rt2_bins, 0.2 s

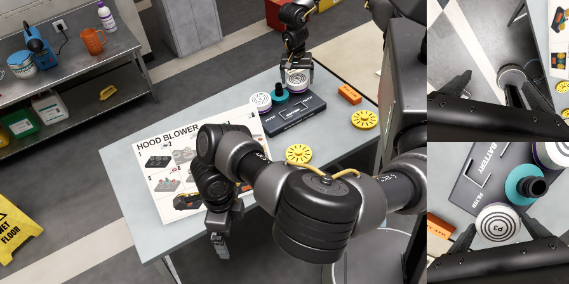R 400 -455 94, 0 0 -100, 100 -2 0, 98. L 480 365 318, 0 0 -100, 0 -100 0, 110. Base. Camera 266 792 1100, 29 -64 -71, -96 -22 -19

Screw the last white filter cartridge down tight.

0 128 128 128 128 128 208 29 128 128 128 128 128 128 0 128 128 128
